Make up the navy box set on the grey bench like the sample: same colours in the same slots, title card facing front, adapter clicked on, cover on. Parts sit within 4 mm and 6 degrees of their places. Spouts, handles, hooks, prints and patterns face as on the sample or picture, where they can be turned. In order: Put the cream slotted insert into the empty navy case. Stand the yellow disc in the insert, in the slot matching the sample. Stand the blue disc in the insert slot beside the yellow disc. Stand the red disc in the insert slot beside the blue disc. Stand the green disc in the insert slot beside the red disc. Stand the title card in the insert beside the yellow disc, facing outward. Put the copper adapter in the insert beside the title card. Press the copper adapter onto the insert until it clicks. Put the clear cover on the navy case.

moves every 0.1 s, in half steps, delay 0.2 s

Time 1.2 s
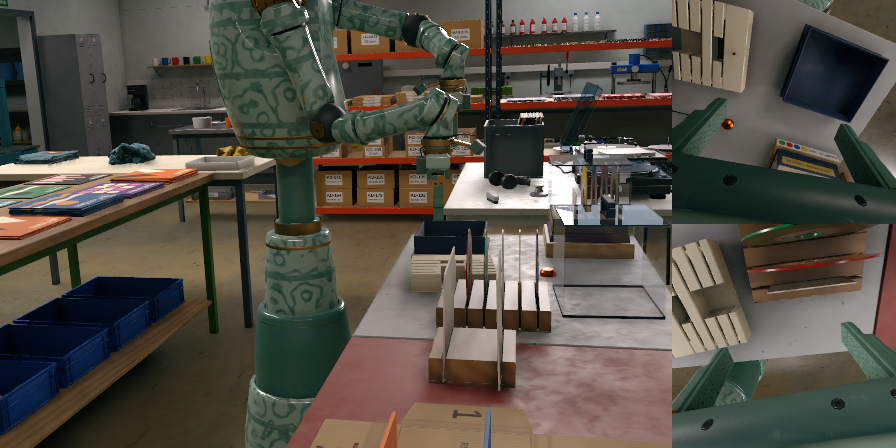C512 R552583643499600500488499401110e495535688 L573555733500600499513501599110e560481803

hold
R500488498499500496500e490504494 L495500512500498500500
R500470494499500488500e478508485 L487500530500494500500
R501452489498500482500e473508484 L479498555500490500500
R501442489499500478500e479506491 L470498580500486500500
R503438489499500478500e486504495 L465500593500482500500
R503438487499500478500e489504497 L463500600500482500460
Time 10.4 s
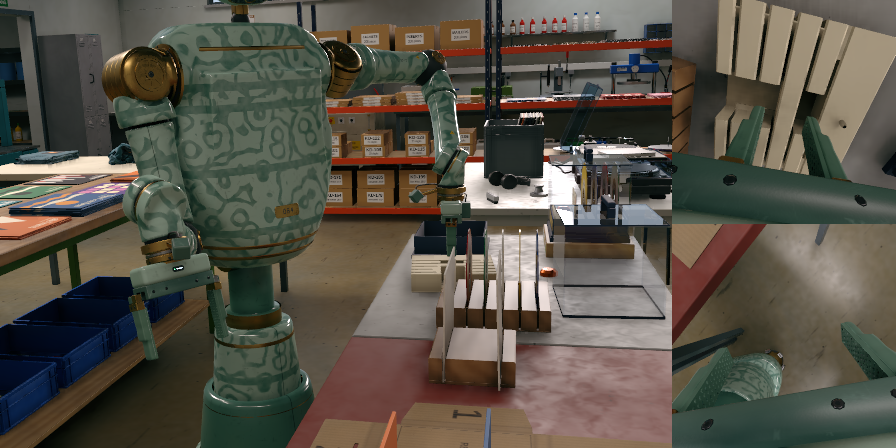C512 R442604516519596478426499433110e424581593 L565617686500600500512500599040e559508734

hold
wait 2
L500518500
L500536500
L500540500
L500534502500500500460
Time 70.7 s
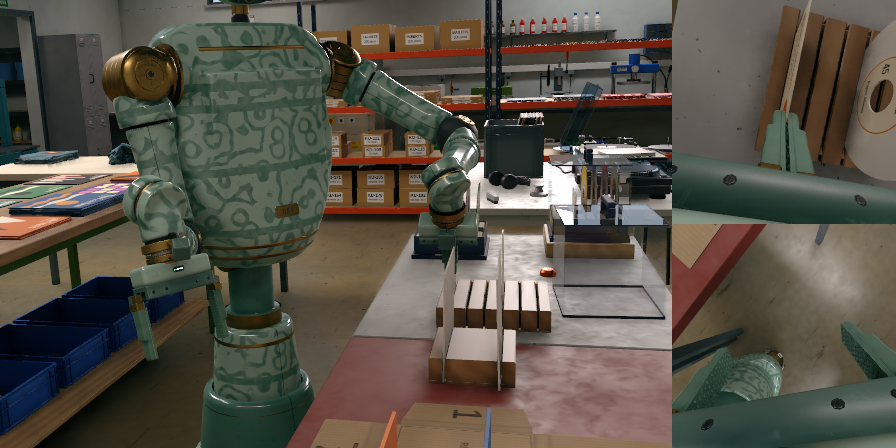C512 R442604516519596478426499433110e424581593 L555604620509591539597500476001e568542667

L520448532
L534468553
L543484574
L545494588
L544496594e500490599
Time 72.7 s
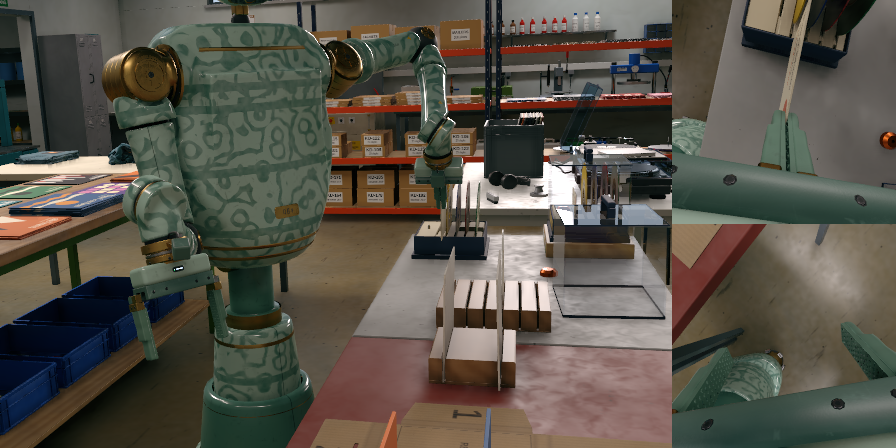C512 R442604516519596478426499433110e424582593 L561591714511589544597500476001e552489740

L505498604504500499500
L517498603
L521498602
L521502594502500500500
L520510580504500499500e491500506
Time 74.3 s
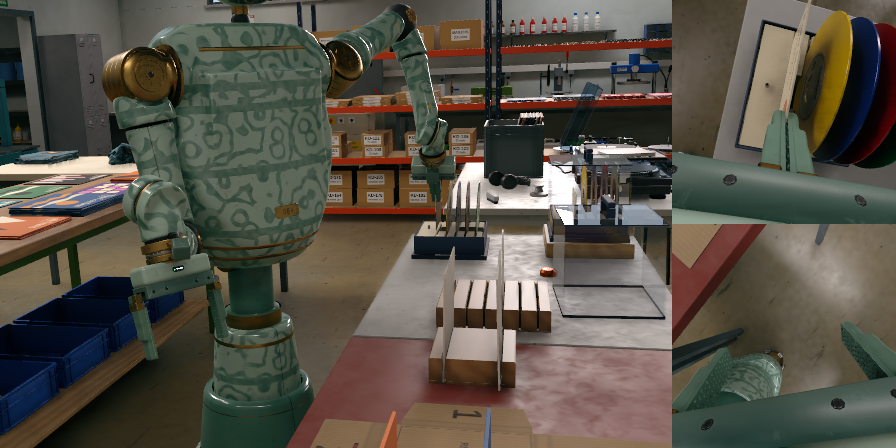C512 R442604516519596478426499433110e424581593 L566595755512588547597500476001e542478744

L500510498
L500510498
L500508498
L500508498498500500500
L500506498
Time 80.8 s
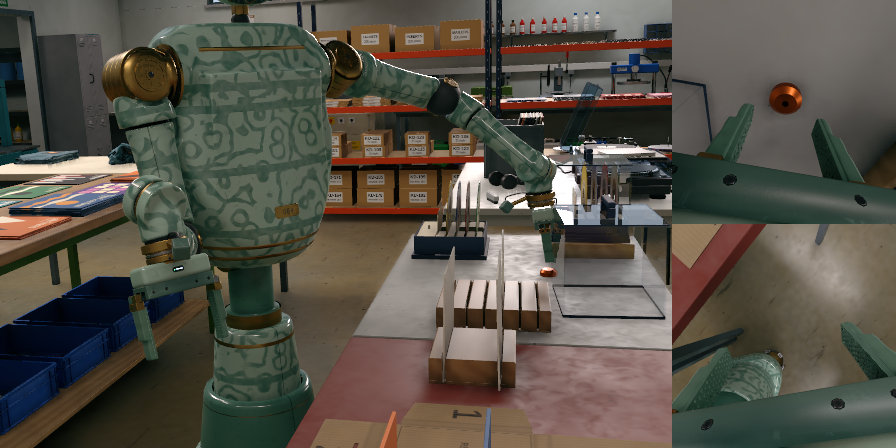C512 R442604516519596478426499433110e424581593 L625624693514599496523500597061e566525721

L500532500
L500530500
L498522500
L498510500
hold
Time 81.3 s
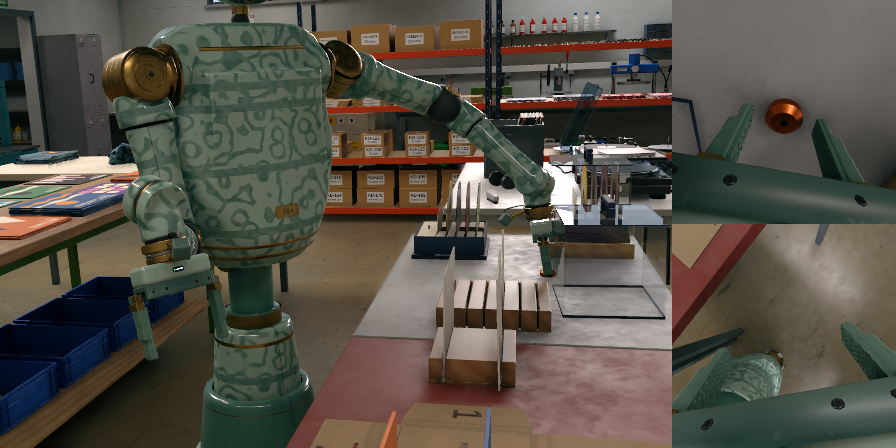C512 R442604516519596478425499433110e424581593 L624632693514599496523500597061e566530718

hold
L500500500500500500460
L500500500500500500460
L500498500500500500460
L500498500500500500490
L500496500500500500490
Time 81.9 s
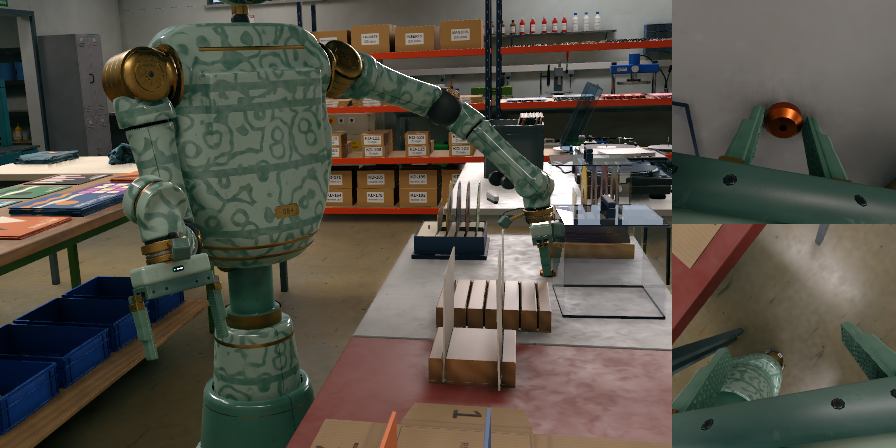C512 R442604516519596478426499433110e424581593 L624632693514599496523500597037e566530717

L498478500500500500490
L493458506
L479440524
L465428542
L452428557
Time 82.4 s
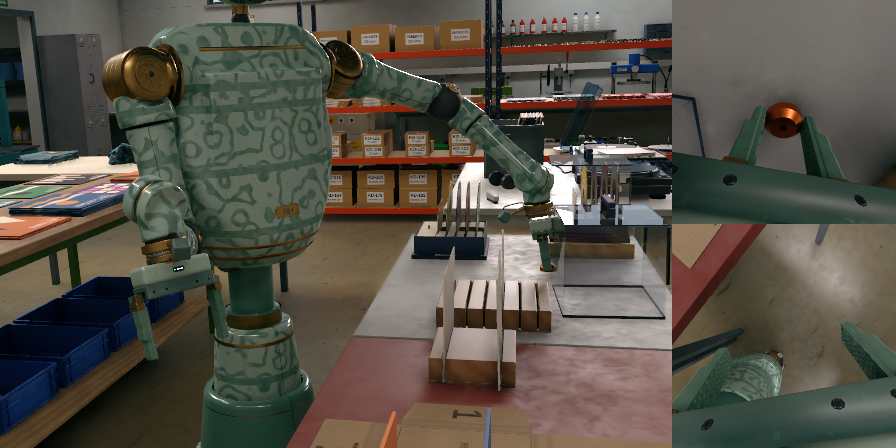C512 R442604515519596478425499433110e424581593 L623626694514599497523500597037e565522723

L445434567
L441436570
L439438571
L440438573
L440438573e450420529
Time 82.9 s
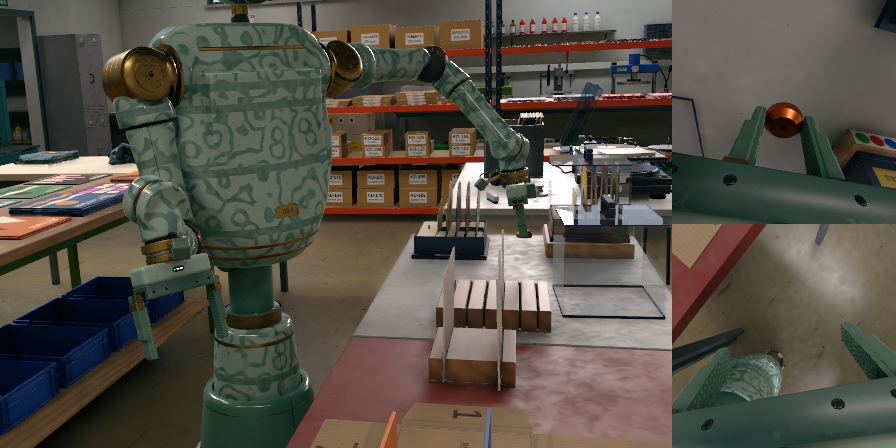C512 R442604516519596478426499433110e424581593 L610607711515599497524500597037e557497737

L440438573
L440438573
L440440573
L438446573
L435454578
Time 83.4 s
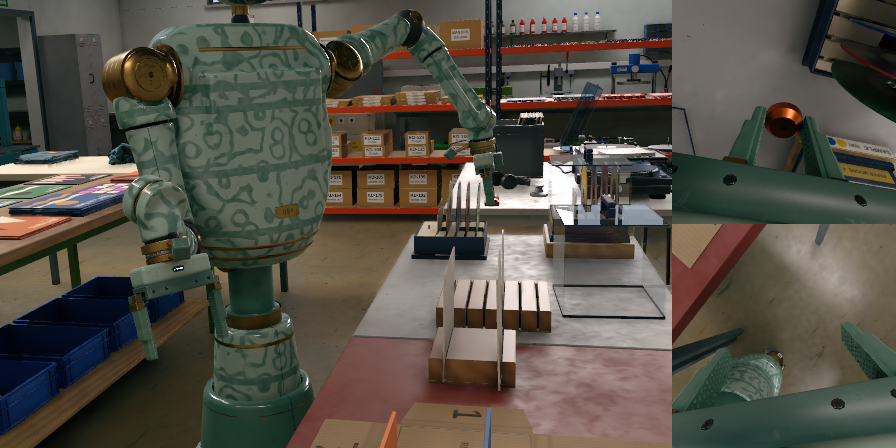C512 R442604516519596478426499433110e424582593 L594590730515599497524500597037e541477744

L433462580
L432472583
L432480581
L437494571
L447514561
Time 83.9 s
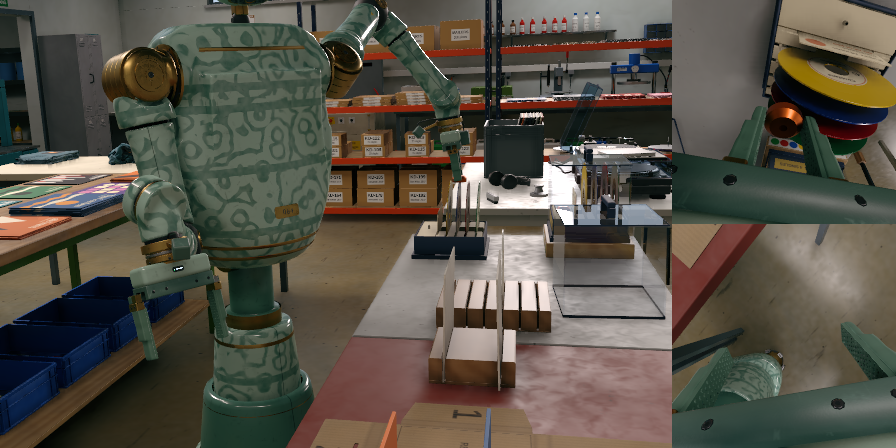C512 R442604516519596478426499433110e424582593 L576579752514599496524500597037e517471752

L461546549
L472574536
L480588526
L484588520
L487568516
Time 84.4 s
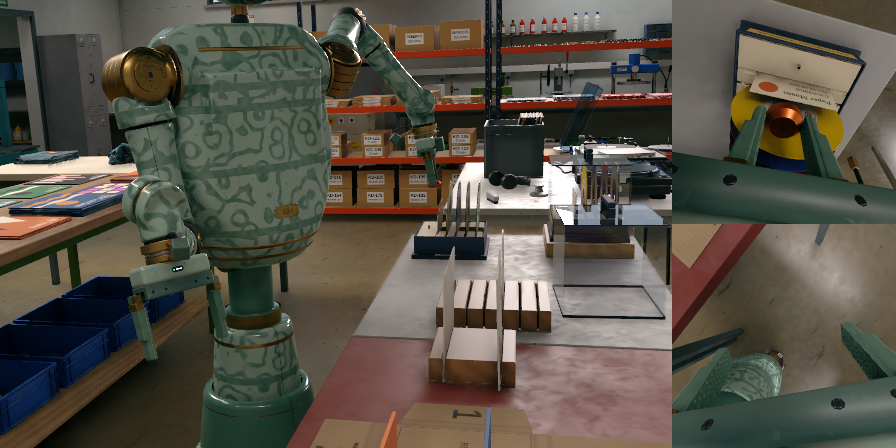C512 R442604516519596478426499433110e424582592 L564591766514599496524500597037e511483757

L492544510
L497520503
L498504500
hold
hold
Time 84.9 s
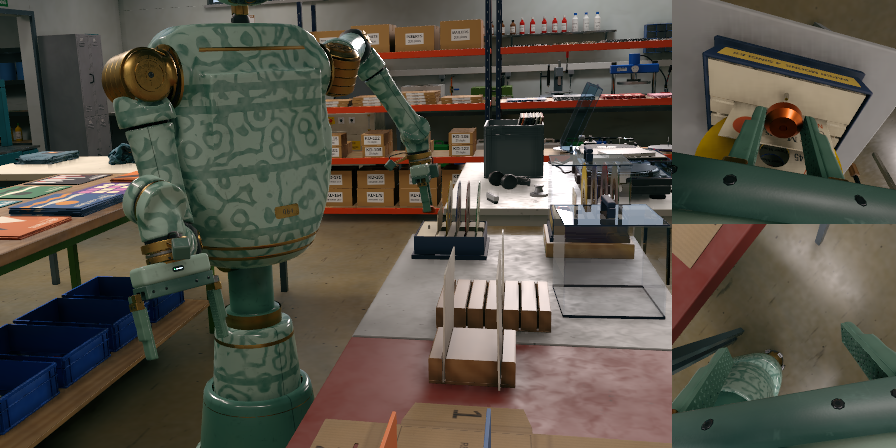C512 R442604516519596478426499433110e424582592 L562604769514599497524500597037e513491759

hold
hold
L500514500
L500528500
L502532501
L500532502
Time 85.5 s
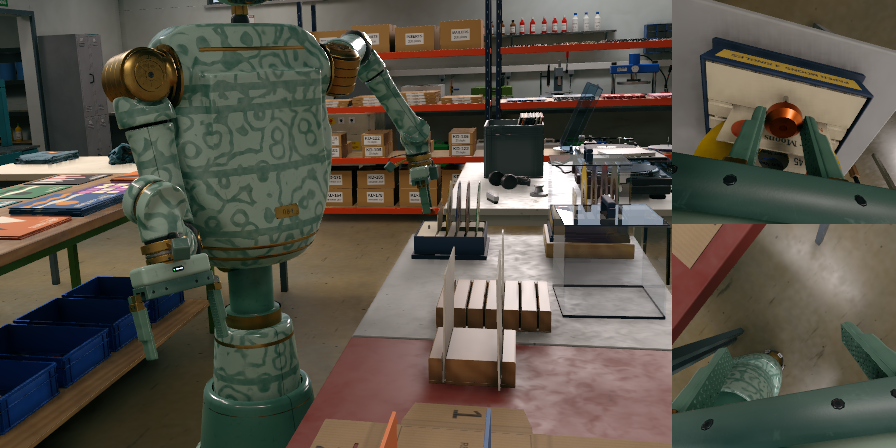C512 R442604516519596478426499433110e424582593 L562607769514599497524500597037e514494759

L498524500
L498516500
L500512500
L500512500
L500512500
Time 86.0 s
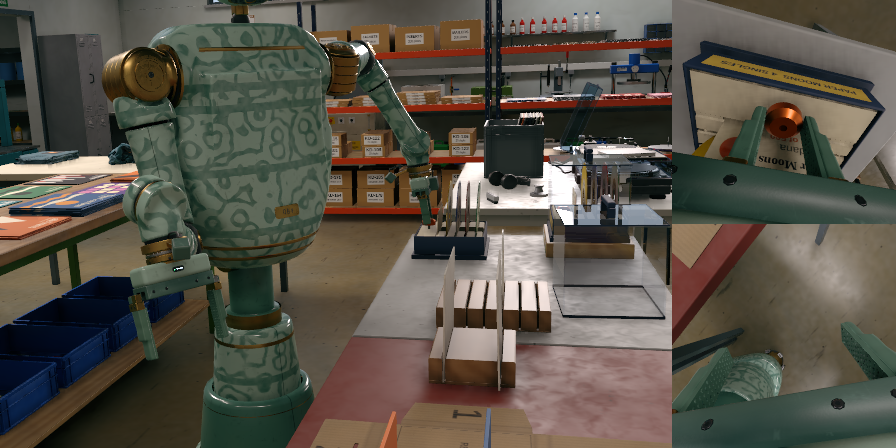C512 R442604516519596478426499433110e424582593 L562614769514599497524500597037e516499760

L500514500
L500518500
L500520500
hold
hold
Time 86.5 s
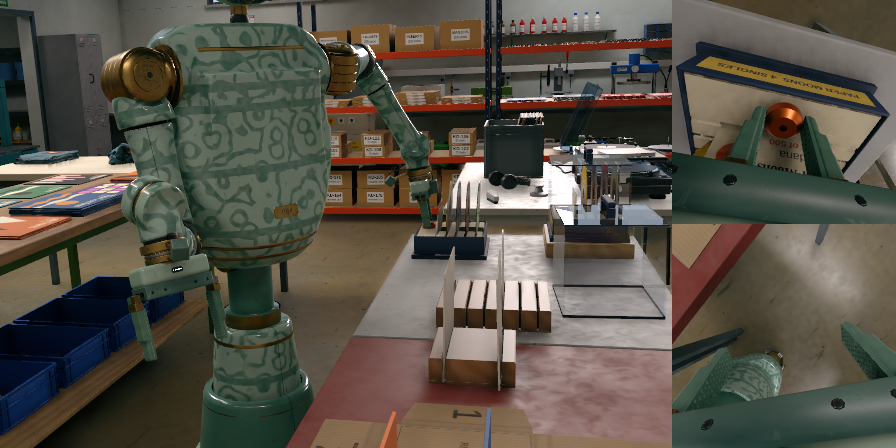C512 R442604515519596478425500433110e424581593 L562616769515599497524499597037e516501760

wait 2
L500506500
L500502500499502502516
hold
L500502500500500500500
L500498498
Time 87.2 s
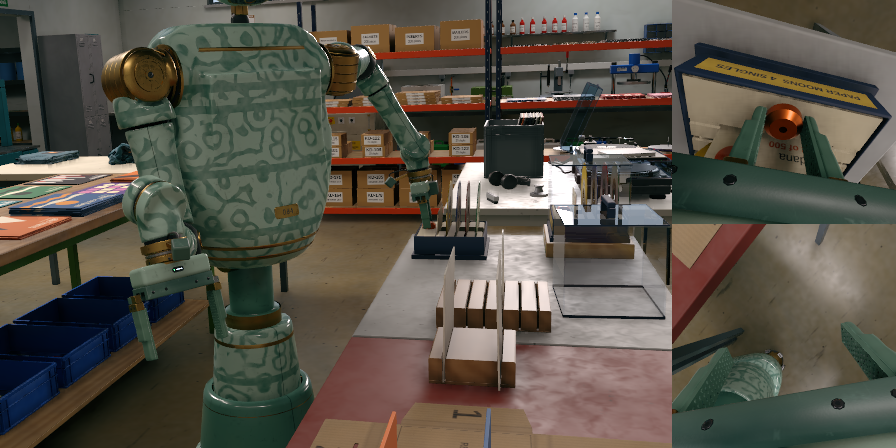C512 R442604516519596478426499433110e424582593 L562616769514599496524500597051e516502760

L500496498
L504484499
L508472498
L505470497
L505472497
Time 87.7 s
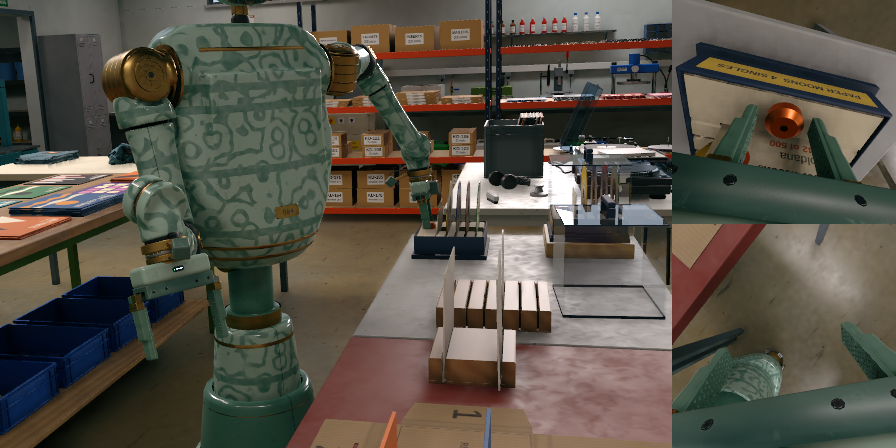C512 R442603516519596478426499433110e424582593 L563614769514599496524500597052e516499760

L504482499
hold
hold
L500500500500500500460
L500500500500500500460
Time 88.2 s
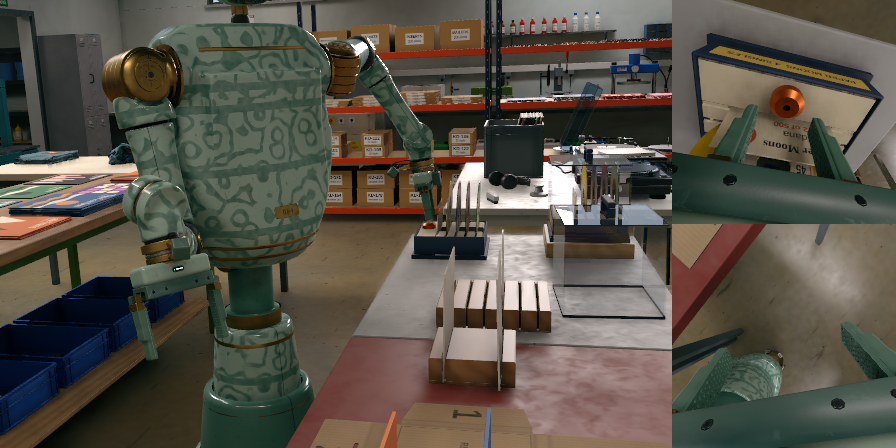C512 R442604516519596478426499433110e424582593 L564609768514599496524500597052e516496759

L500500500500500500460
L500500500500500500481
hold
hold
hold
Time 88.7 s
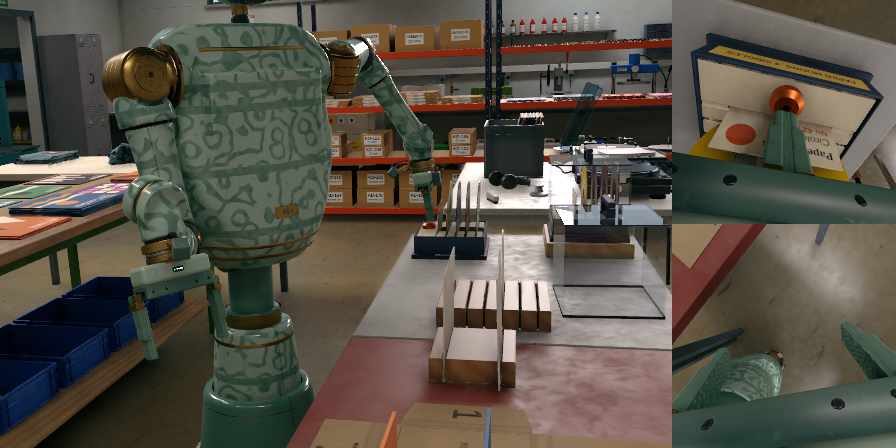C512 R442604516519596478426499433110e424582593 L564610769514599496524500597000e516496759

L498508500
L500516500
L500518500
L498516500
L500514498
L501518498
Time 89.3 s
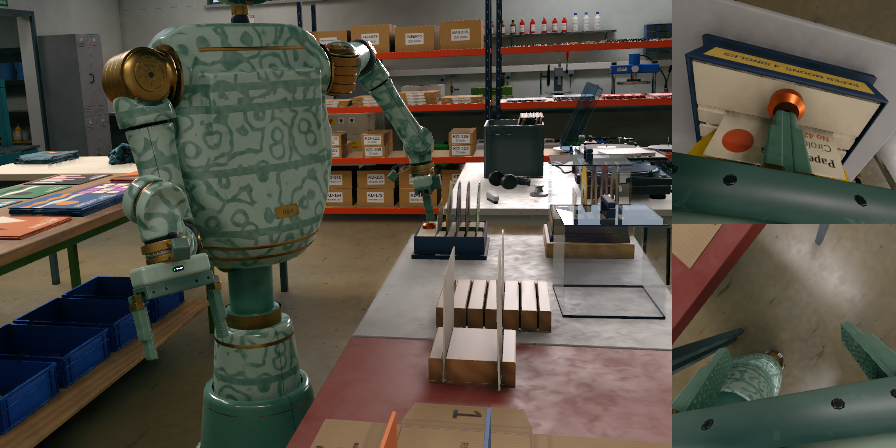C512 R442604516519596478426499433110e424581593 L564613769514599496524500597000e516499759

L503524497
L502528500
L500526498
hold
hold
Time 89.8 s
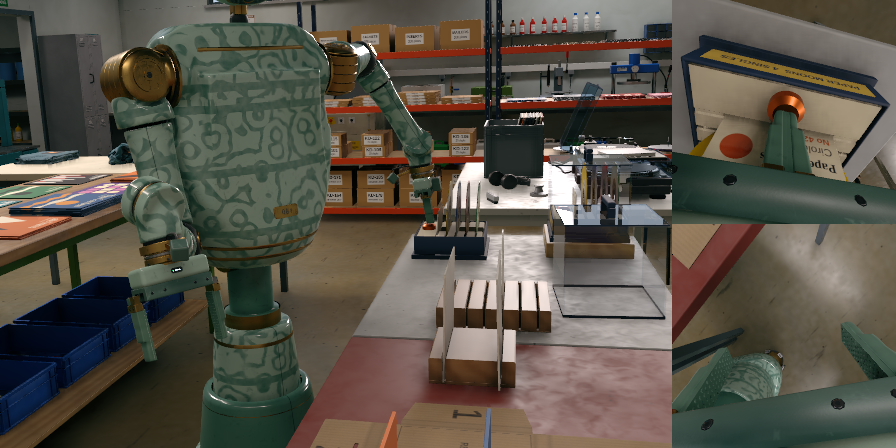C512 R441604515519596478425500433110e424581593 L564613769515599497524499597000e517500759

L501508498
L501484498
L504446493
L505410488
L508396484
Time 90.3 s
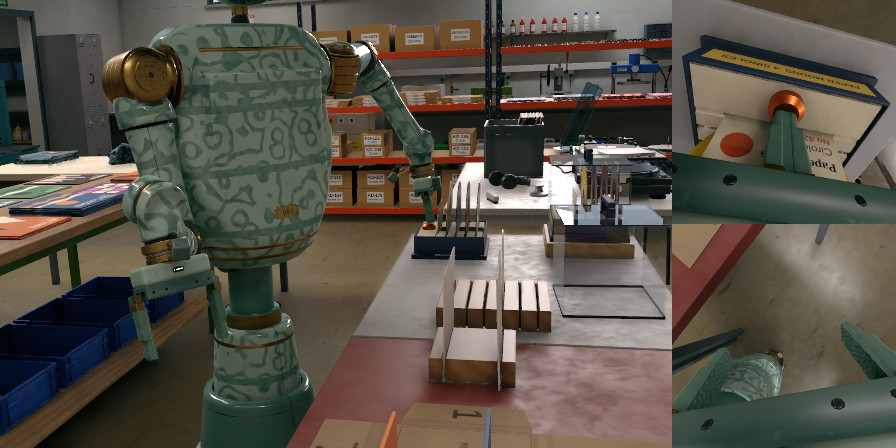C512 R442603516519596478426499433110e424582592 L564611769514599496524500597000e516495759

L514396482
L521404476
L529416466
L541440449
L553462433500500500540
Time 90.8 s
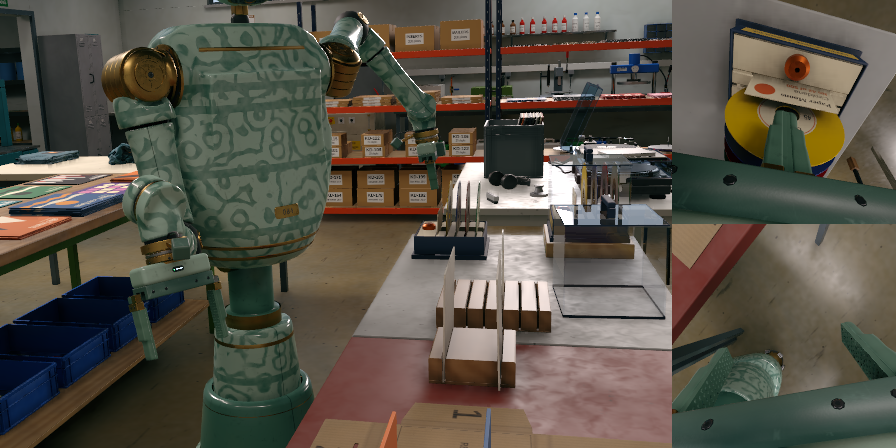C512 R442603516519596478425499433110e424582593 L568584763514599497524500597000e512475755

L566480424
L571488421
L573490420498502499500
L571488422500506498500
L574488424500514500500
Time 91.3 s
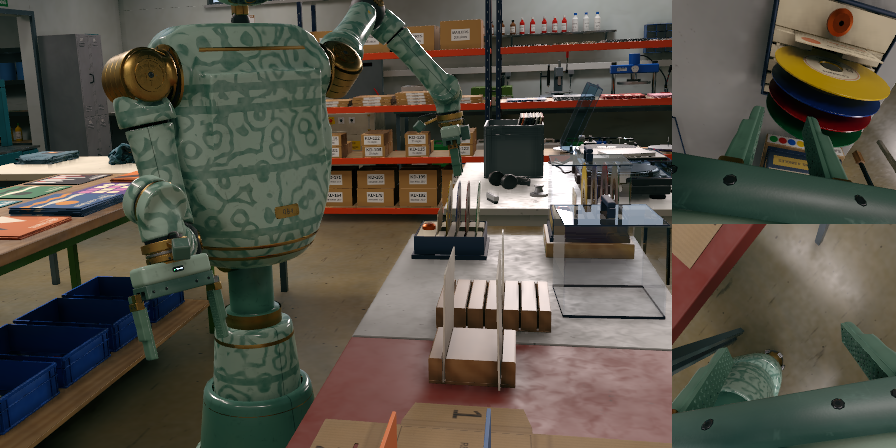C512 R442604516519596478425499433110e424582593 L584577744514599497524500597040e528470747

L574490424500522502500
L574492424500530502500
L572492424500536502500
L571490421500540502500
L568490419503542503500
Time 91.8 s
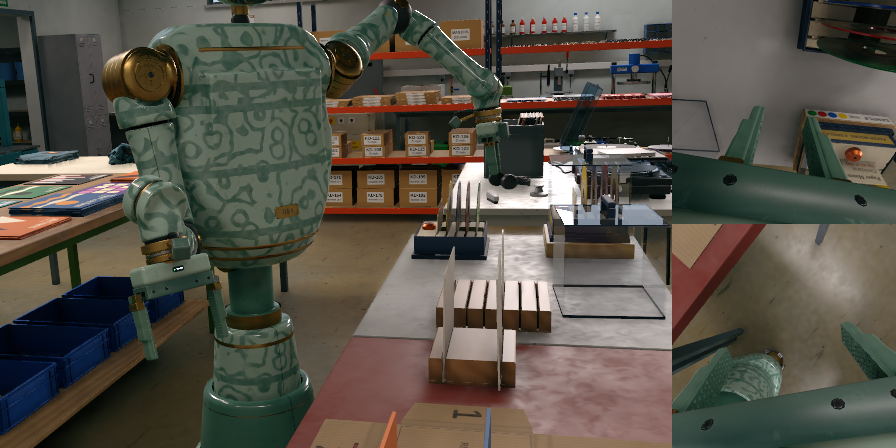C512 R442604516519596478426499433110e424582593 L604574722511599495543500590040e544477742

L567490420503542503500
L566492418502542501500
L561492415502542501500
L556492412504542501500
L554490410504542501500
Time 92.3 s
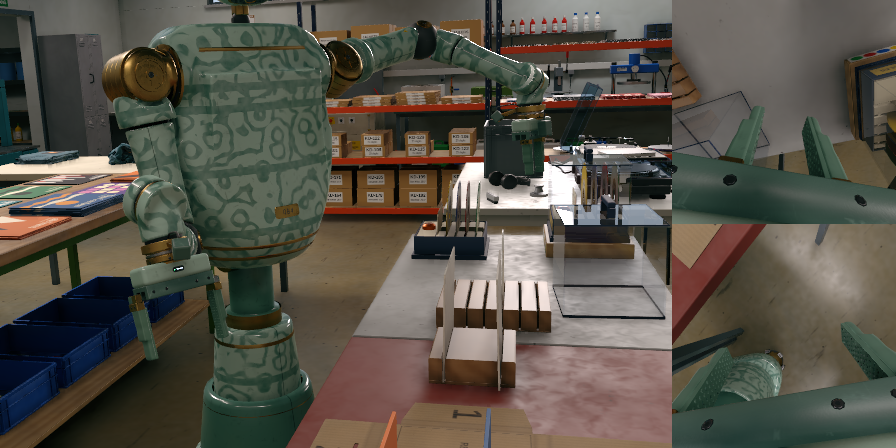C512 R442604516519596478425499433110e424582593 L623572700505600493575501567040e559498734

L551490407504542499500
L544492403504544499500e546570396
L536490398504544499500
L528486396506542499500
L521486396506542499500
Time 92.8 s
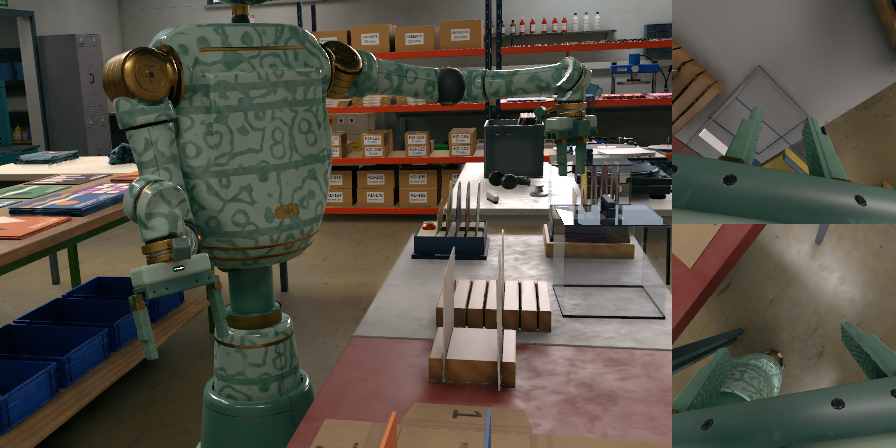C512 R442604516519596478426499433110e424582593 L636570675501600495595501532040e573521709

L515486395505542497500
L507490397505542497500
L503500413503536497500
L502512432503528497500
L501524456501518498500
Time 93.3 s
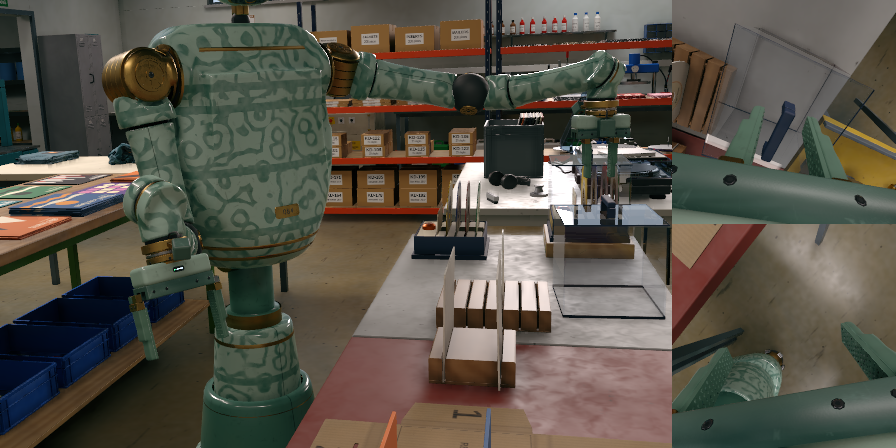C512 R442604515519596478425499433110e424582593 L640568647499600499600501493040e577521680

L501528477500508498500
L500518494
hold
L498500500500500500500
hold
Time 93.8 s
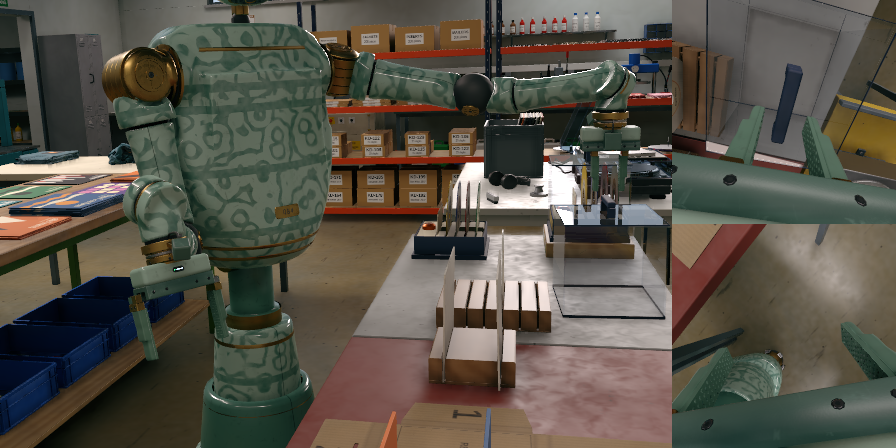C512 R442604516519596478426499433110e424582593 L640573639500600500598500482040e576521673

L500502500
L500516502
L501534504
L501540504
L501536504
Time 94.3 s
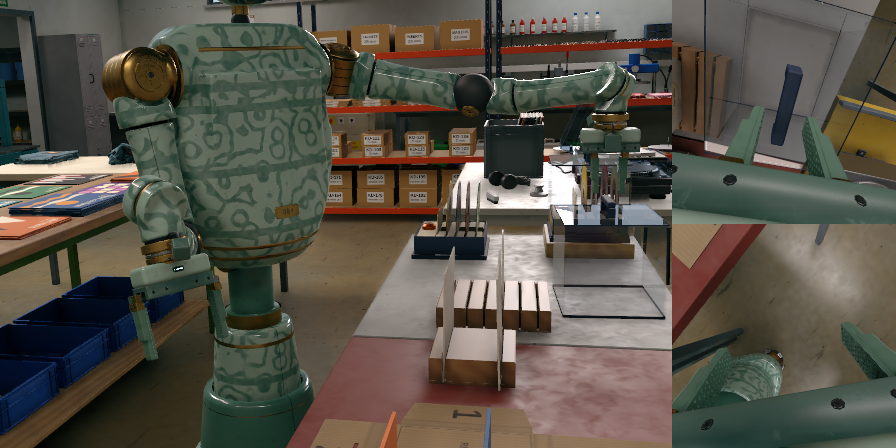C512 R442604516519596478426499433110e424582593 L640576639500600500598500482040e576523673

L500520502
hold
hold
L500500500500500500460
hold
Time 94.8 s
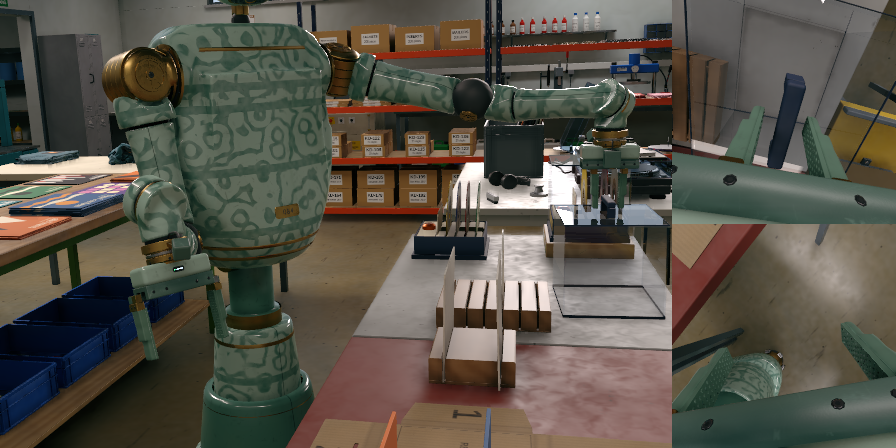C512 R442604516519596478426499433110e424582593 L640582639500600500598500482040e575524672

hold
hold
L498494500
L499478502
L497456505
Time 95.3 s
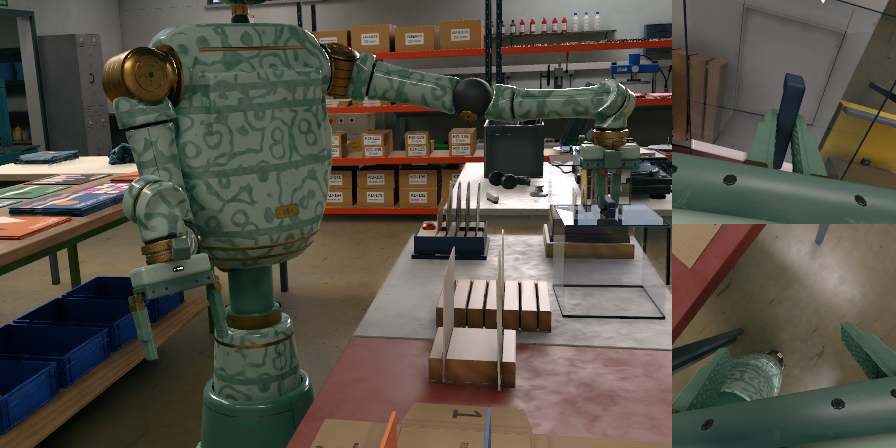C512 R442604516519596478426499433110e424582593 L640582639500600500598500482016e575524672

L489430513
L480412528
L468412547e504488590
L458424564e498486608
L450432572e491478612
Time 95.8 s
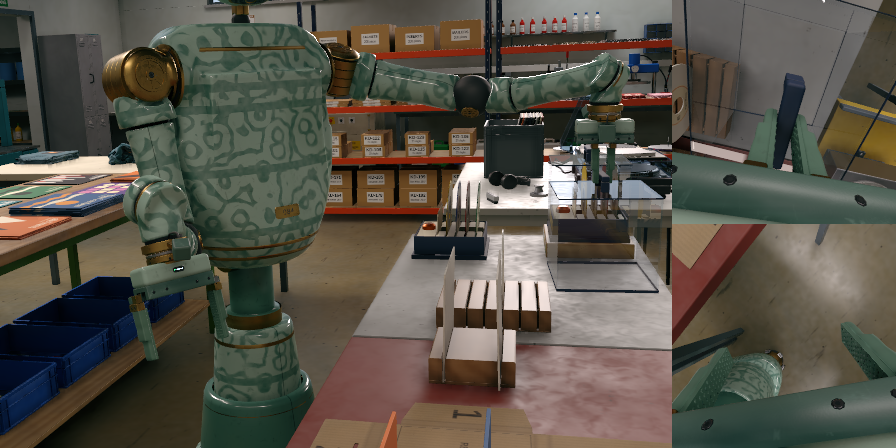C512 R442604515519596478426499433110e424581593 L636565645500600500598500482016e577522685

L444434574
L440436573
L438442573
L436452576500500502500
L431462579
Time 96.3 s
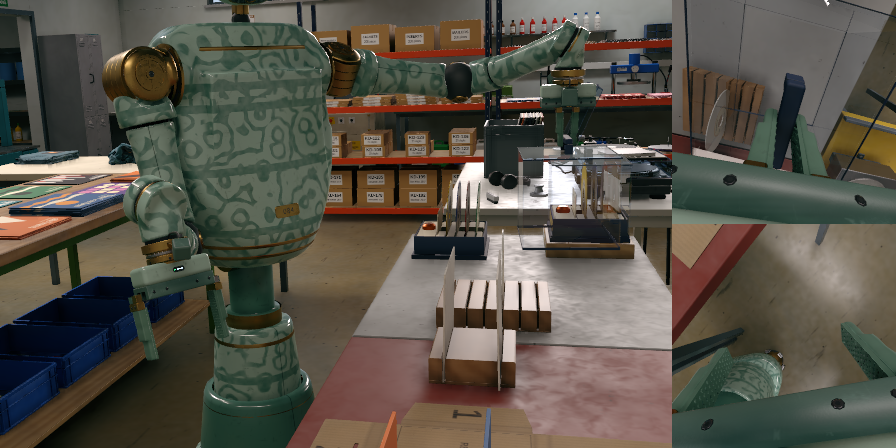C512 R442604516519596478425499433110e424581593 L621548664500600500598500481016e572513714

L429468579500502502500
L428470582502502501500
L428472584
L430472583502502501500e416432568
L432472585505502503500e416450558
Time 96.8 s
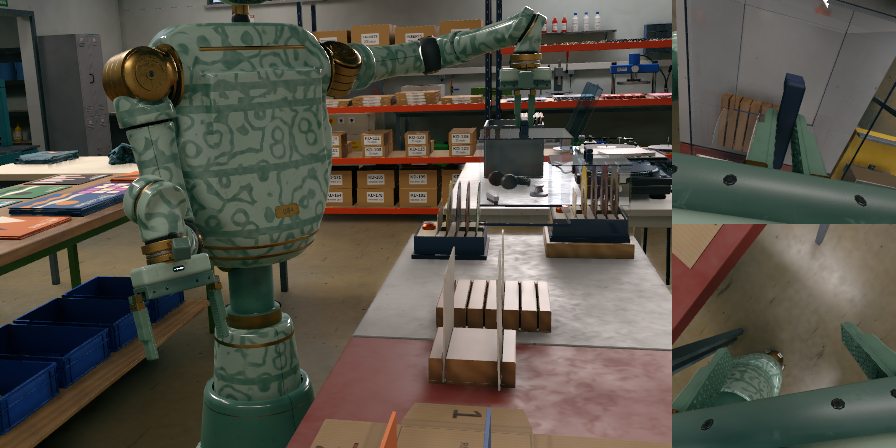C512 R442604516519596478426499433110e424581593 L603541686499600501598501480016e555495739

L435472586505502503500e414460550
L440472589502502501500
L443474593502502501500
L450474597502502501500
L457474599502502501500e417496529
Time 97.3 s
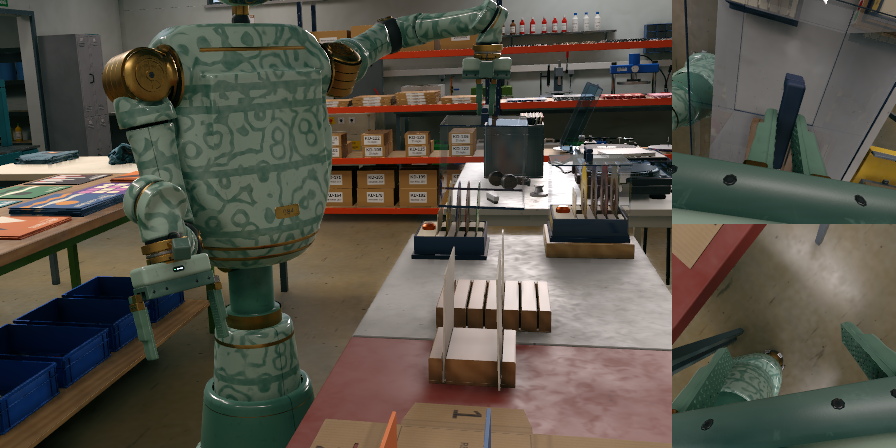C512 R442604516519596478426499433110e424582592 L586534710497600505597504477016e530484752

L465476601
L474480603
L483486607
L492492609e466522511
L501496605
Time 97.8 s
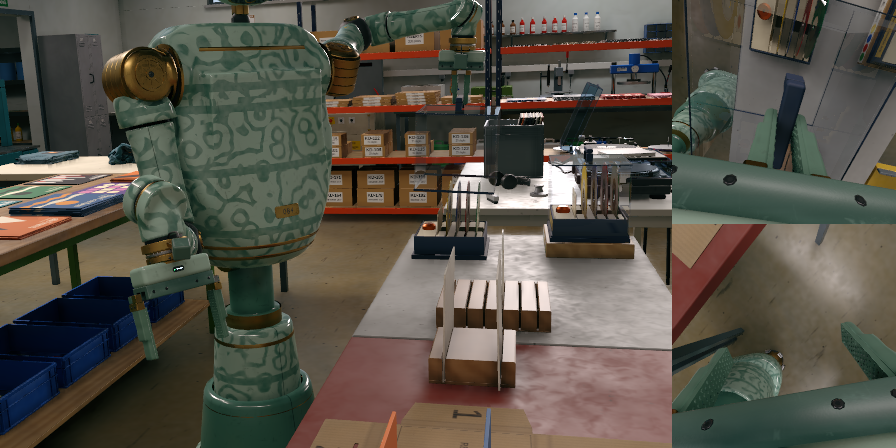C512 R442604516519596478426499433110e424581593 L578529738496600505597505476016e512485758

L508502597
L508520574
L506538548
L504552524
L500560510e501552506
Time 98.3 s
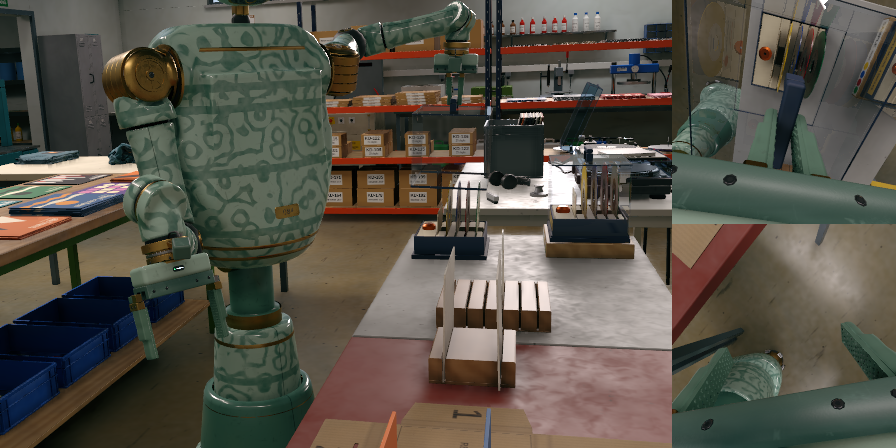C512 R442603516519596478426499433110e424582592 L580534760496600506597505476016e510493760

L500566500
L500566498
L498566499
L498562499
L498550499e500536500
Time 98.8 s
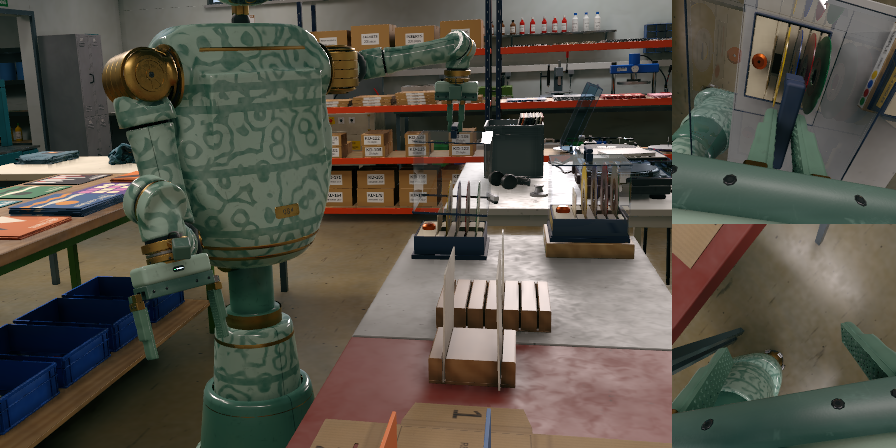C512 R442604516519596478426499433110e424582593 L580553762497600506597505477016e510507761

L498536499e503528497
L500518498
hold
hold
hold
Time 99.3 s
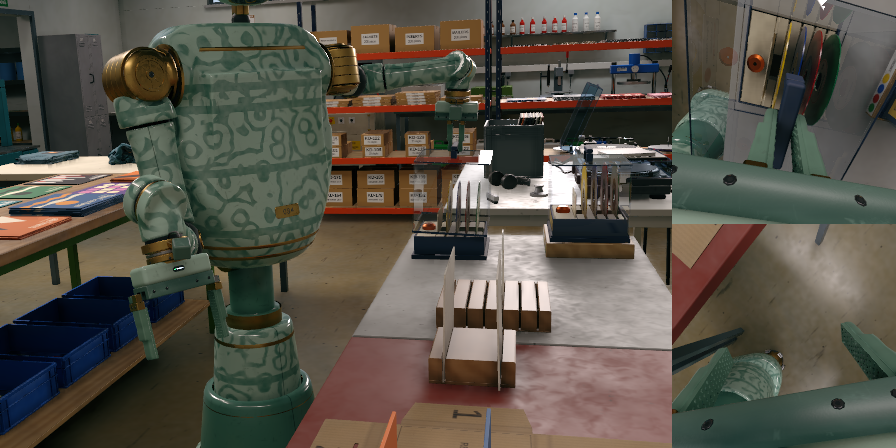C512 R442603516519596478425499433110e424581593 L580562762496600506597505477016e509513760

hold
L498494499
hold
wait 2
L500496502
L501498506502500500500
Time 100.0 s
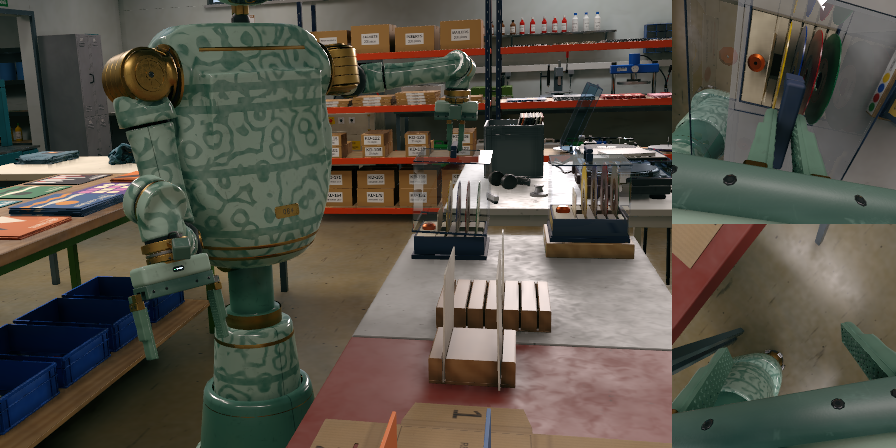C512 R442604516519596478426499433110e424581593 L580562761496600506597505476016e509513760

L500500506
L499504502
L498506500
L497504503
L495502505
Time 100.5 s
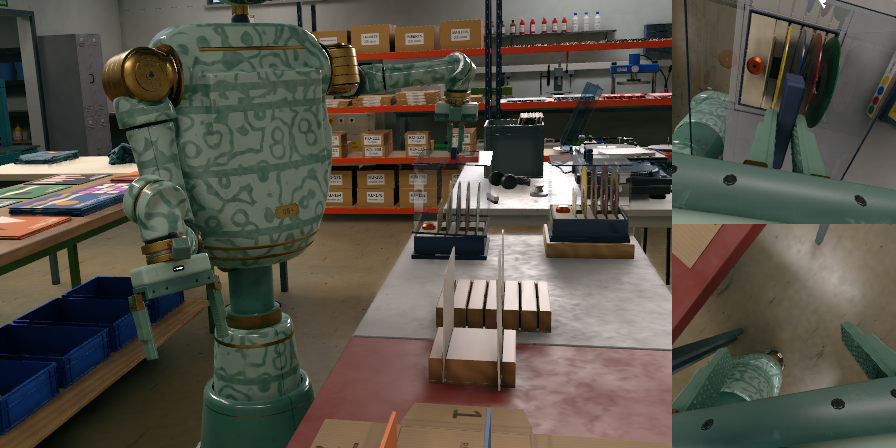C512 R442604516519596478426499433110e424581593 L580564763497600507597505477016e509514760

L494502508
L494502508500500498500
L495502505498500499500
L495502503498500499500
L495504505498500499500
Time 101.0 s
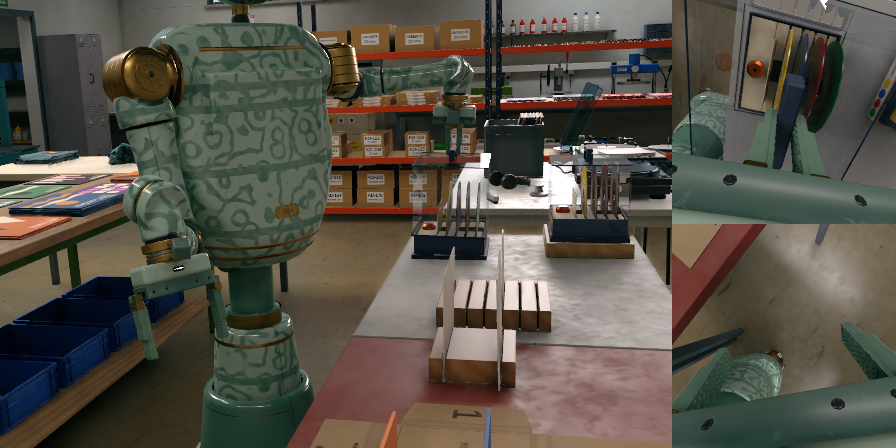C512 R442604516519596478426499433110e424581593 L579565765497600506597504476016e508516760

L495504505498500499500
L495504503498500499500
L497504503498500499500
L497506503498500499500
L499506502498500499500
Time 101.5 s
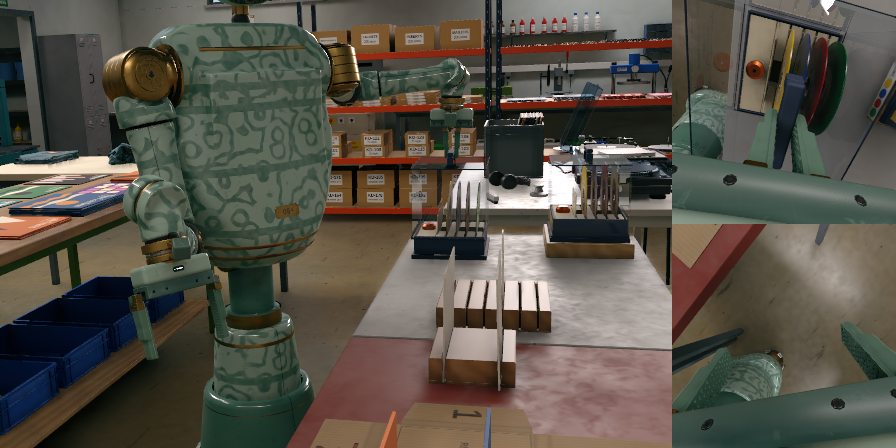C512 R442604516519596478426499433110e424581593 L578567766499600503597502476016e506518760

L498506500498500499500e497518497
L498506500e497516497
L498506500e500508498
L498506500e498506499
L498506500e498506499
